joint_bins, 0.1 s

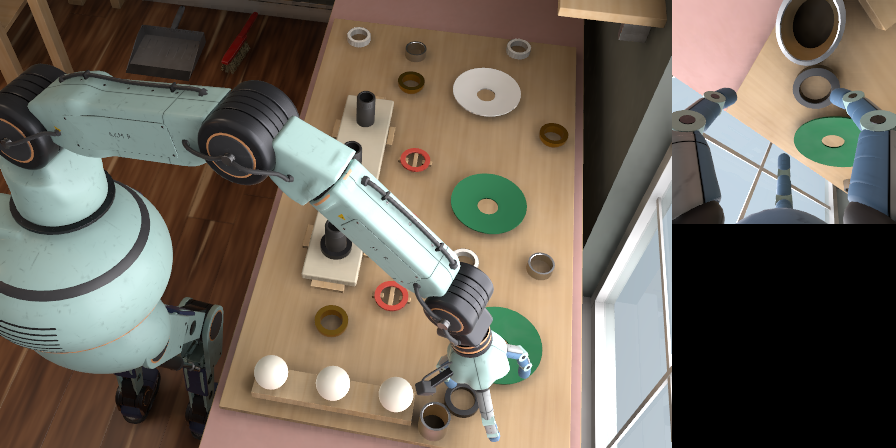R joints 100 69 58 12 36 -120, -168 -729 71, -6 -31 -95, 97 20 -13, 115, tips 0 -66 147, 56 32 147, -57 33 147. Torso joints 283. Base. Camera -686 -619 1187, 57 14 -81, 23 -97 -1

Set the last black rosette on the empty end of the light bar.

129 138 106 126 160 143 179 128 131 128 126 127 128 130 127 128 128 128 128 128
